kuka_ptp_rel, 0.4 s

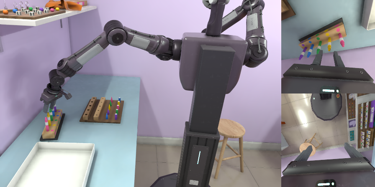R joints 144 2 -133 118 -32 33 -158, 375 -3 243, 0 0 -100, 0 100 0, 110. L joints 57 132 -132 67 -6 29 131, -141 814 148, 9 37 -92, -97 24 0, 36. Torso joints 770. Base. Camera -1087 207 730, 90 11 -42, 14 -99 5

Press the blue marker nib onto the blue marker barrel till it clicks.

R: PTP_REL {A1 -0.01, A2 -0.08, A3 0.06, A4 -0.06, A5 -0.03, A6 0.03, A7 0.06}
L: PTP_REL {A1 -12.60, A2 3.73, A3 13.33, A4 14.57, A5 -5.19, A6 -3.56, A7 2.15}
